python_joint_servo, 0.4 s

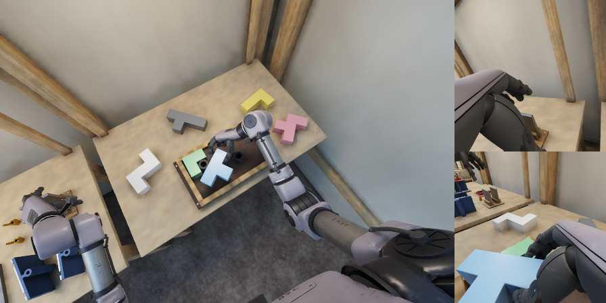R joints 13 3 90 54 -89 -20, 465 -115 136, -39 49 -78, 78 63 1, 43, tips 15 15 125, 23 73 126, 5 73 125, -12 43 56, -28 40 51. L joints 1 16 105 -19 -58 64, 537 424 233, 45 1 -89, -61 -72 -32, 96, tips 15 12 123, 26 -105 124, 5 -106 125, -16 -106 122, -40 -102 103. Torso joints 640. Base. Camera 210 -25 877, 32 -16 -93, -45 -89 0
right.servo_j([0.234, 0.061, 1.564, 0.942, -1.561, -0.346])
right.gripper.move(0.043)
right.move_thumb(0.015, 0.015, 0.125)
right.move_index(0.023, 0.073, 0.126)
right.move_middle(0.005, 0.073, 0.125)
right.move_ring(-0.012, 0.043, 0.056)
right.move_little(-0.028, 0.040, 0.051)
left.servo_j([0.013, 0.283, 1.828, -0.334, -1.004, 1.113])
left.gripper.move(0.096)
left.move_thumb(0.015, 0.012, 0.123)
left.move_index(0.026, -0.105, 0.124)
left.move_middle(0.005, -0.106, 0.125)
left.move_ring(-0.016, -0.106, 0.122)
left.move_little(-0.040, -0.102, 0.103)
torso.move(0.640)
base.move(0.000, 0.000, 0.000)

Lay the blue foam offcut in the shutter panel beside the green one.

right.servo_j([0.236, 0.059, 1.563, 0.940, -1.563, -0.346])
right.gripper.move(0.029)
right.move_thumb(0.017, 0.027, 0.123)
right.move_index(0.022, 0.066, 0.124)
right.move_middle(0.005, 0.068, 0.124)
right.move_little(-0.027, 0.039, 0.051)
left.servo_j([0.011, 0.286, 1.830, -0.330, -1.002, 1.115])
base.move(0.005, 0.012, -0.091)
